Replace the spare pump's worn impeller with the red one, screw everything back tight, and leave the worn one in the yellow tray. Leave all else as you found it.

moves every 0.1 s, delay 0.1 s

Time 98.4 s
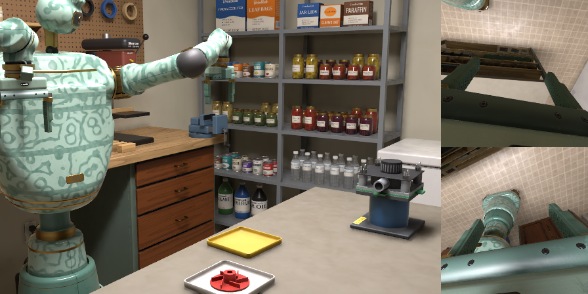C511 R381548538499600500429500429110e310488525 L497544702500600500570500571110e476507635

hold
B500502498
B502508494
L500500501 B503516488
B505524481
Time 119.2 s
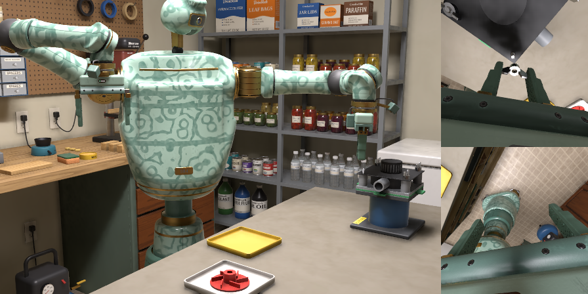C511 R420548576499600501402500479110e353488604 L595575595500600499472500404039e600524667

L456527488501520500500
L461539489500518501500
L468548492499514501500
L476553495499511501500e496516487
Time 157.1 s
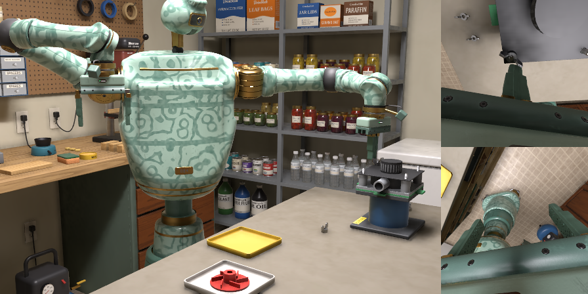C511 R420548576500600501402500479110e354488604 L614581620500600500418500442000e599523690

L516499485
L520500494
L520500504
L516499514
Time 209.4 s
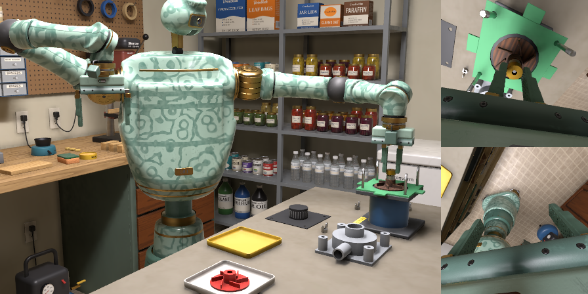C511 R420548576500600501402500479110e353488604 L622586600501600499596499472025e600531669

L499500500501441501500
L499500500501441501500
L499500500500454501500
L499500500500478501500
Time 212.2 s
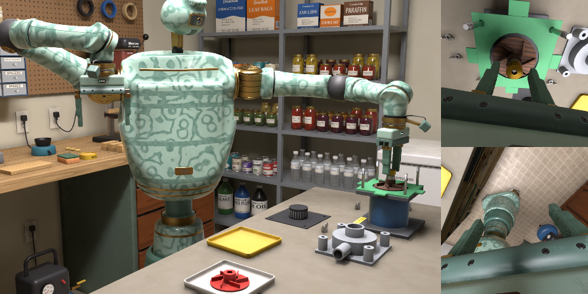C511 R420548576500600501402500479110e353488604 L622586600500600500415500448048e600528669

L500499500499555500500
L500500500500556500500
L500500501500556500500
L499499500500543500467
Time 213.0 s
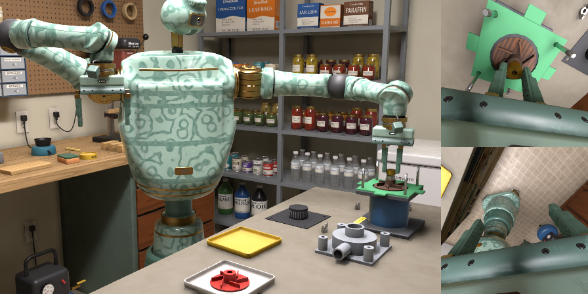C511 R420548576500600501402500479110e353488604 L622586600501600500411501545026e600528668

L500500501500463500500
L500500501500446500500
L500500501500441500500e501498499
L499500501501440500500
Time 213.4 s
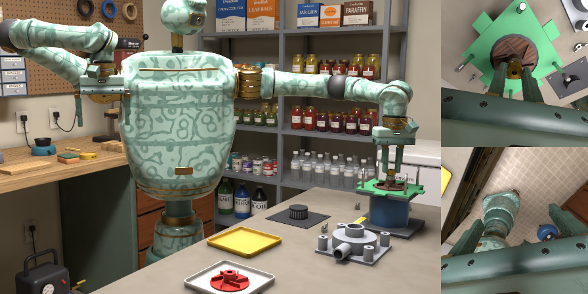C511 R420548576500600501402500479110e353488604 L622586600500600499403500477026e600528669

L499500501501440500500
L499500501501440500500
L499500501501440500500
L499500501501441500500
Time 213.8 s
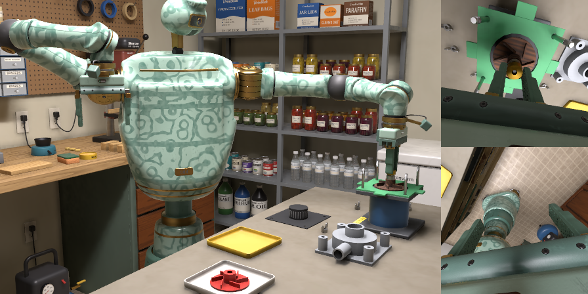C511 R420548576500600501402500479110e353488604 L622586600500600499458499409026e600528669

L499500501501441500500
L499500501501440500500
L499500501501440501500
L499500501501440501500
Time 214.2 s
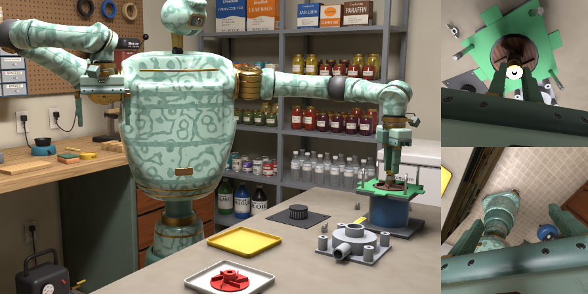C511 R420548576500600501402500479110e353488604 L622586600501600499544499410026e600529669

L499500500502440501500
L499500500502440501500
L499500500501441501500
L499499500500440500500
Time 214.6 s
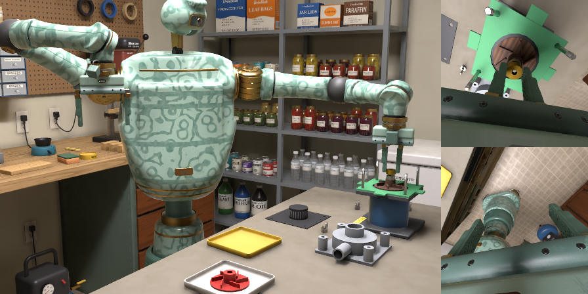C511 R420548576500600501402500479110e353488604 L622586600500600500598500479026e600531669

L500497501500441500500
L500495500500454500500
L500496500500478500500
hold
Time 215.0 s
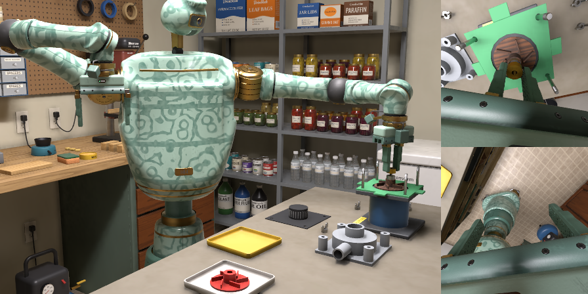C511 R420548576500600501402500479110e353488604 L622585600500600500591500542026e600531669

hold
L500492501
L499484502500501500500
L497479505500508500500
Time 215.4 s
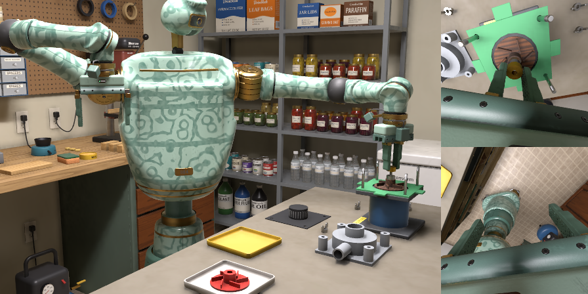C511 R420548576499600501402500479110e353488604 L622581600500600499591500542026e600530669

L493478511500518500500
L489484520500531500500
L485491527500543500500
L483497530500549501500
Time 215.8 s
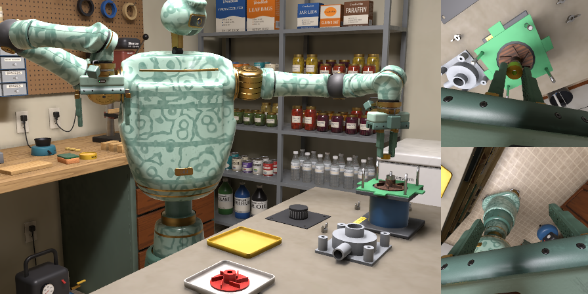C511 R420548576500600501402500479110e353488604 L618575608501600499600499499026e600527678

L482502532500551501500
L482507532500552501500
L482510531500551501500
L482514532500551500500e493490533
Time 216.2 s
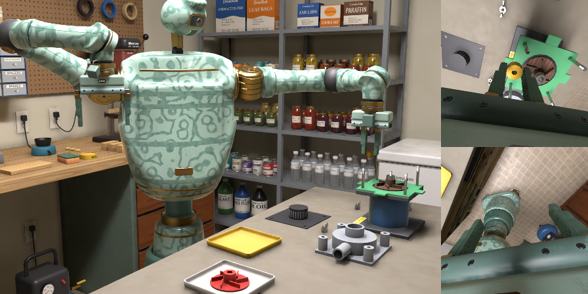C511 R420548576500600501402500479110e353488604 L610577621500600500571499429026e599522693

L482517532500552500500e491491532
L482522532500551501500e491493527
L482529532500551501500
L483537530500549500500
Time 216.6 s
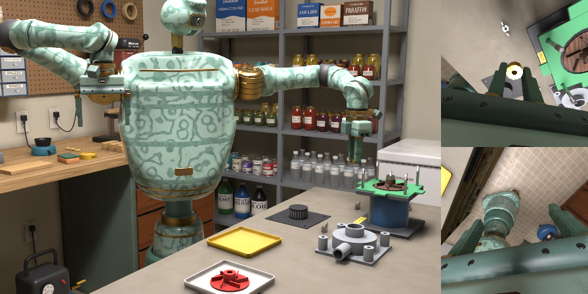C511 R420548576500600501402500479110e353488604 L602588635500600500501500400026e595518705

L484545529500546500500
L487550523500537500500
L491554517500528500500
L495551510499517500500
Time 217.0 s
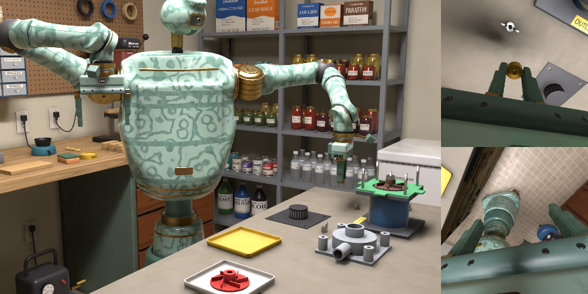C511 R420548576500600501402500479110e353488604 L596609645500600500446500416026e594517706

L497546506499508500500
L499533503
L500521501500500500500
L500512500
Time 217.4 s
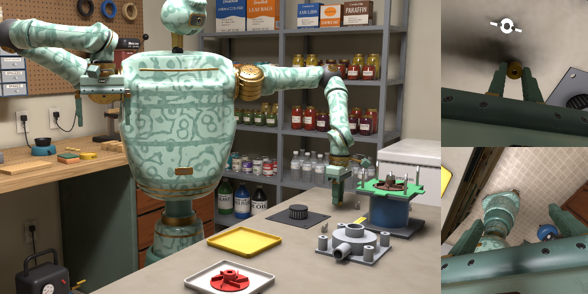C511 R420548576500600501402500479110e353488604 L596625646500600500440500420026e597522700

L500507500
hold
hold
hold
L501500500
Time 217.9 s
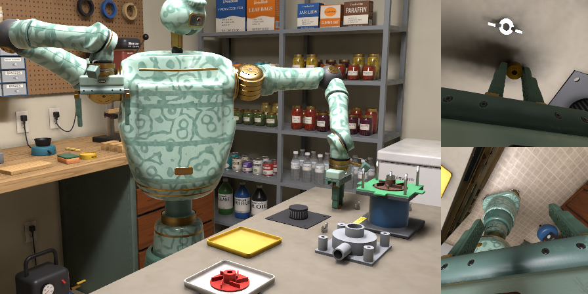C511 R420548576500600501402500479110e353488604 L596626646500600500440499420026e597522699

hold
hold
L500500500
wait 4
L500500500500500500512
hold
hold
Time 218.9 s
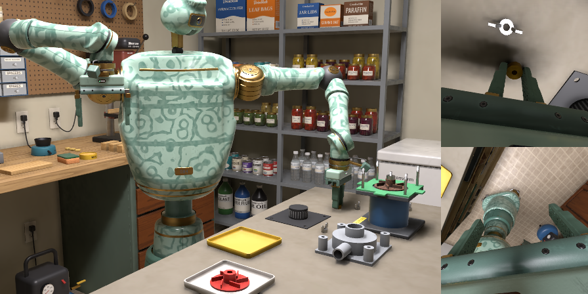C511 R420548576500600501402500479110e353488604 L596626646500600500440500420038e597522699

hold
L500498501
L500492500
L500482499
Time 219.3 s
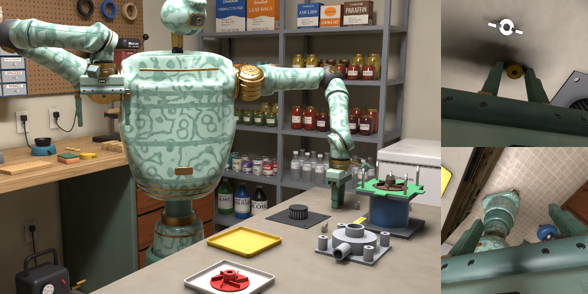C511 R420548576500600501402500479110e353488604 L596625646500600500440500420038e597521700

L501466498
L503453495
L505447490
L508446484
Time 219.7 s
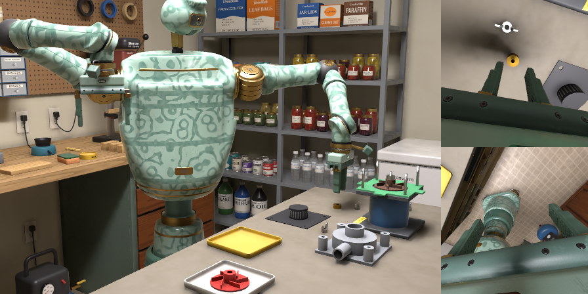C511 R420548576500600501402500479110e353488604 L597607644500600499441500420038e594516706

L512448477
L516452472
L519456466
L521462462
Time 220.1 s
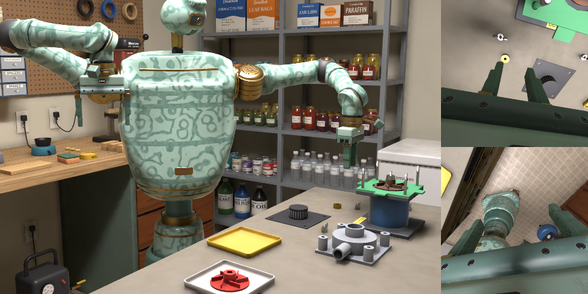C511 R420548576499600501402500479110e353488604 L604585632500600500441500420038e596516702

L523468458
L525474454
L527482452
L527491452e504522447
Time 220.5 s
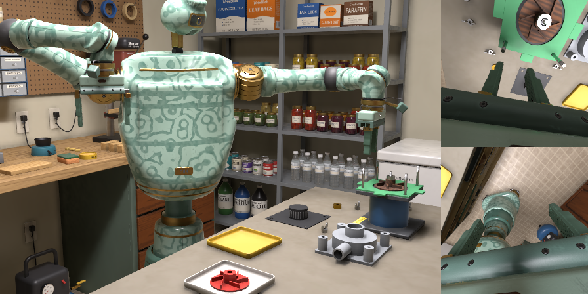C511 R420548576499600501402500479110e353488604 L615574613500600500441500420038e600525684

L523503458e500516452
L517513469
L509519485
L503517495499501499500
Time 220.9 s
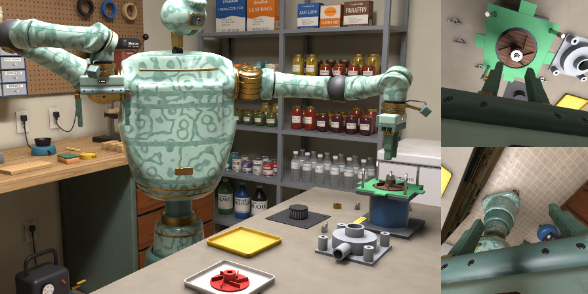C511 R420548576500600501402500479110e353488604 L622578600500600501441500419038e600531668

L500510500
hold
hold
hold
L500507500
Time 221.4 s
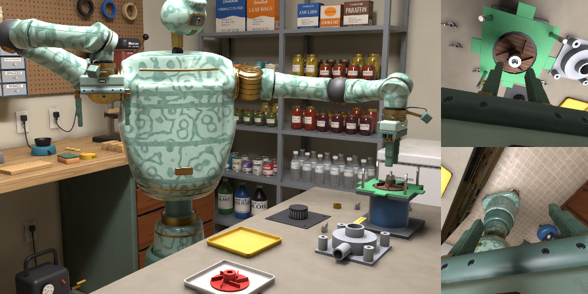C511 R420548576500600501402500479110e353488604 L622580600500600500440500420038e600531669

L500515499
L500520499
L500520500
L500513500
